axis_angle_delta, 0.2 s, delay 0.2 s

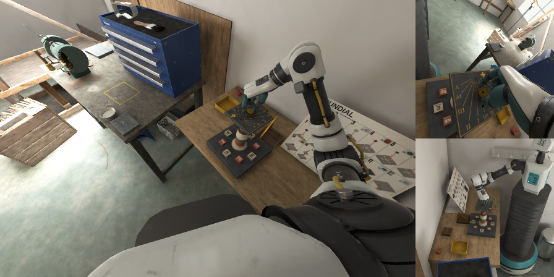R 413 -280 283, -2 -2 -100, 35 94 -2, 6, tips 3 31 125, 27 60 125, 6 45 69, -10 42 62, -21 40 56. Base. Camera 62 -23 679, 55 -14 -82, -25 -97 0

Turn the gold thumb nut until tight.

position: 0.0 0.0 -0.1; gripper: 0.0; thumb: 1.5 1.3 -0.5; index: -0.8 -1.0 -0.5; middle: 0.0 0.0 -0.1; ring: 0.0 0.0 0.0; little: 0.0 0.0 0.0
base: 0.0 0.0 0.0
